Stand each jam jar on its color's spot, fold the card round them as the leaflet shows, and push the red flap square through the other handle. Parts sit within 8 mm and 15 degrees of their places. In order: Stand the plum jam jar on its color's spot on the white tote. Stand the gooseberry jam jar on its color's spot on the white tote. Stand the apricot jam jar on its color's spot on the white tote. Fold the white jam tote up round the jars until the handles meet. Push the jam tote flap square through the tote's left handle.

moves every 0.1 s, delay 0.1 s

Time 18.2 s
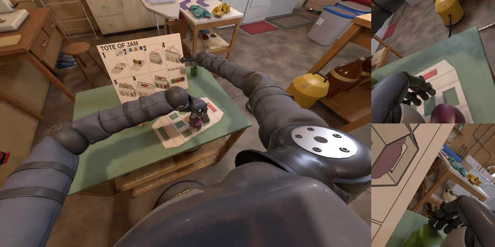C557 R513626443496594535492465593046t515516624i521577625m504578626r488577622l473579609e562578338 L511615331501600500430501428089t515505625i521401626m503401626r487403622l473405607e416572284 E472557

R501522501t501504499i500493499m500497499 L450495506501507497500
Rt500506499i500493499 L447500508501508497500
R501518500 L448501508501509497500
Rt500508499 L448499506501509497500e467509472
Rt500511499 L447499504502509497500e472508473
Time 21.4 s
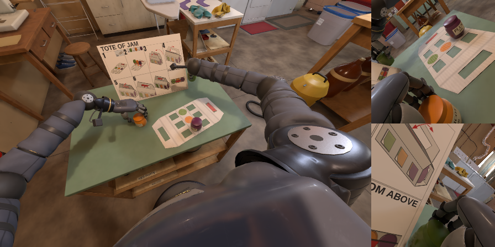C557 R506618410502594535507465594050t514513625i521577625m503579625r487571621l473573610e575579333 L439630339517598507410518461054t514489625i521420626m504421626r487424622l473424609e385586254 E472557

R487499451499507500500 Lt502481498i499507499m500505499
R487498451499507500500 Lt502477496i500511499m500507498
R488498450499507499500 Lm500508498
R488499450500507499500 Li500513499m501509498l500501500
R487499451500508500500 L500501499
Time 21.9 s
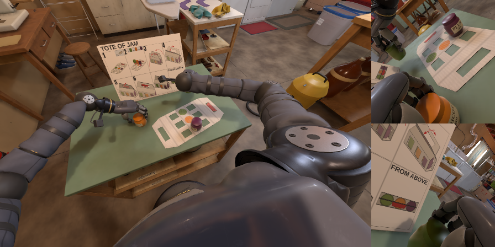C557 R500618383507594534519465592050t515513624i522578626m504580625r487571621l473573610e572584332 L439631339516598507410518461051t515486624i522419625m504420626r487427622l473424609e385586254 E472557

R488500453499507500500e479511501 Lt501480497
R491500465499505499500
R494499478499503499500e488501503
R495500483499502500500e491491507
R492500484e488468517
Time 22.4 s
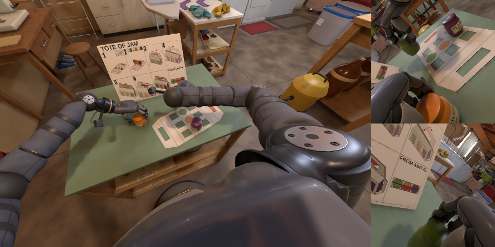C557 R495618366509594533527466590050t515513624i522578626m504580625r487571621l473573610e564586333 L439631339516598507410518461051t515486624i522419626m504420626r487427622l473425609e385586254 E472557

R495500485500502500500e485447523
R499499487500503499500e485452518
R500506488499503499500e486475509
R499518489e489498502
R499523493499501500500
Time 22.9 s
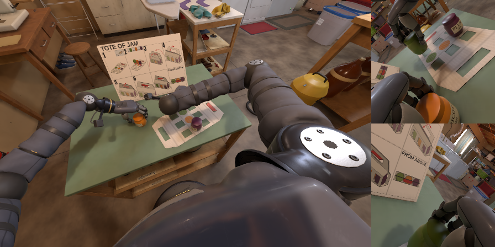C557 R494620359511594533530466589050t515513624i522578626m504580625r487571621l473573610e558569341 L439631339516598507410518461051t514486624i522419626m504420626r487427622l473425609e385586254 E472557

R499520497e495509498
R499514499e495502500
R500510500e497501500
R500506500t503522496i499488498m500492498r501499500e499503499
Re500500500
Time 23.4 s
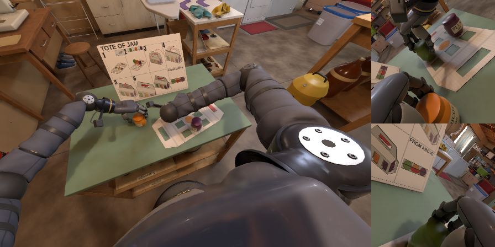C557 R494629358511594532531466589050t515514624i522578626m504580625r487572621l473573610e555572340 L439631339516598507410518461051t514486624i522419626m504420626r487427622l473425609e385586254 E472557

hold
Lt503480497i499512498
hold
R499502500t501511499i499493499m500496499
Rt499500500i500499500m500499500r500499500
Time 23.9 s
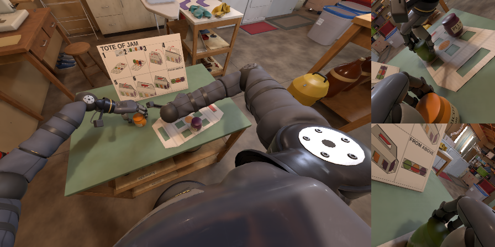C557 R494630358511594532531466589050t516514624i521579626m504580625r488572621l473573610e555572340 L439631339516598507410518461051t515486624i521419625m504420626r487427622l473425609e385586254 E472557

Rt500498500i500501500m500501500r500502500l500502500
Rt500498500i500503500m500503500r500503500l500503500
Rt500497500i500504500m500504500r500504500l500505500
R500501500t500493500i500508500m500508500r500512500l500512500
Rt500488500i500512500m500511500r501517501l500518498
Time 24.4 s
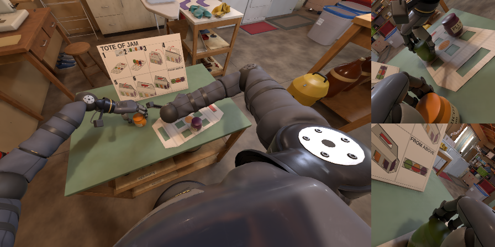C557 R493630358511594532531466589061t515509624i521584626m503586626r487578622l473581610e555572340 L439631339516598507409518461051t515486624i521419625m504420626r487427622l473425609e385586254 E472557

Rt500491500m500508500r500517500
Ri500504500r500509499l500507498
Rt500499500
hold
Rm501500500
R500494500
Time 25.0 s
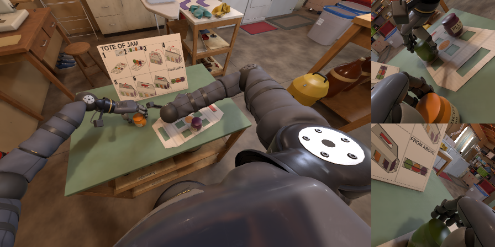C557 R493630358511594532531466589078t515500625i521593626m503593626r488594621l472595607e555572340 L439631339516598507409518461051t515486624i521419625m504420626r487427622l473425609e385586254 E472557

R500483500
R500473500 L500495499
R500466500e499473505 L500484499
R503464501499501501500e501461506 L505471501
R508466502497503502500e508459504 L512462502t500479496i499512499
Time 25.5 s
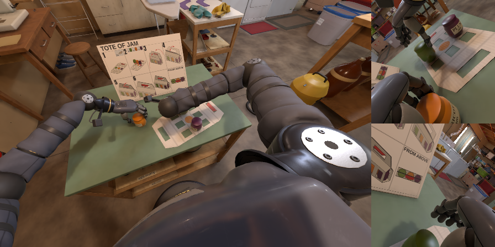C557 R494617358511594532531467589078t515500625i521593626m504593626r488594621l472595607e556561342 L439627338516598507409518461051t516486624i521419625m504421626r487427622l473425609e384583254 E472557

R516477504494505504500e518466500 L523464502
R524493506491507507500e528474495 L535472504e503493507
R529504508489509509500e536485492 L544482505e513491520
R530508508489510510500e539496489 L548490505e517492522
R530508508489509510500e540501487 L550493506e520495523
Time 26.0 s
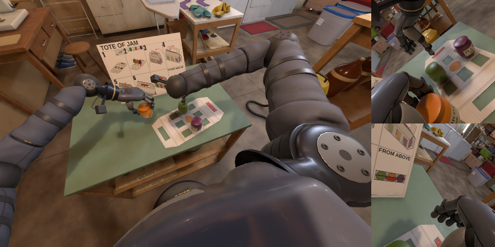C557 R505611361502599517545484588078t515500625i521593626m504593626r488594621l472595607e572549339 L457613340516598507409518461051t516486624i521419625m504420626r487427622l473425609e389577263 E472557

R530509508489509509500 L550496505
R530508508489509509500 L549494505
R530508508489509509500 L549495505
R530508508489509509500 L550495505
R530509508488509509500 L550495504e530493522
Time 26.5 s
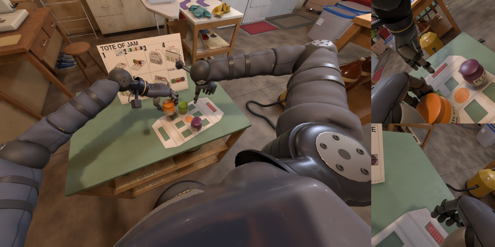C557 R521616364485599496560512579078t515500625i521593626m504593626r488594621l472595607e592551329 L484610343516598506409517461051t516486624i521419625m504420626r487427622l473425609e403576275 E472557

R531509507488509509500 L544500504
R530509507489510510500 L535510503
R530509507489510509500 L522519502
R530509507489509509500 L509524501t499479497
R529508507490509509500 L501526500
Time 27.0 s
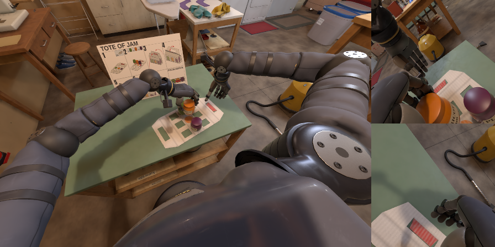C557 R536621368465591479568540561078t515500625i521593626m504593626r488594621l472595607e604553319 L503616345516598507409517461051t515486624i521419625m504420626r487427622l473425609e415579281 E472557

R528509507490509509500 L499526499
R524508506491507508500 L500523499
R519505504493505505500 L500520500
R511503502496504503500 L499515500
R504501501 L499510499
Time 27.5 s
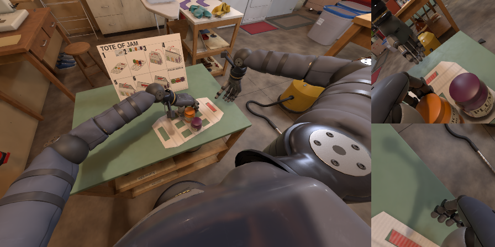C557 R549625371449581471569558543078t515500625i521593626m504593626r488594621l472595607e609553314 L503629345516598507409518461051t514486624i521419625m504420626r487427622l473425609e417585278 E472557

L499506499t502479496
hold
hold
R500500500
hold
R500499499
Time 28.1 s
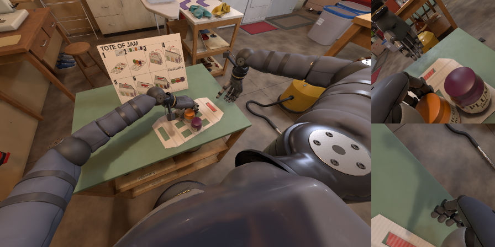C557 R549625371449581471569559543078t515500625i521593626m504593626r488594621l472595607e609553314 L503631345516598507410518461051t514486624i521419625m504420626r487427622l473425609e417586278 E472557

R500499498
hold
hold
hold
Rt508495501i500491501m500491500r499491500l497499500
Ri501491501m499494501r497492501l498492503 Lt503479497
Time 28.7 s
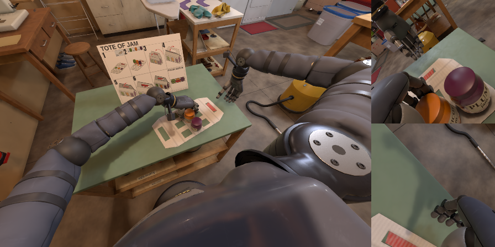C557 R549625370449581471569559543078t517498625i521591626m504591626r487592621l472594607e609553314 L503631345516598507410518461051t514486624i521419625m504420626r487427622l473425609e417586278 E472557

Rt508492499i503496501m498491499r497491500l498492503
Rt508491497i502496501m500491499r498491500l498492502
Rt508493497i501496501m501491499r499491499l499492502
Rt508496498m501492498r500492499l499492502
Rt507498499i499495501m501492498r501492499l499492501
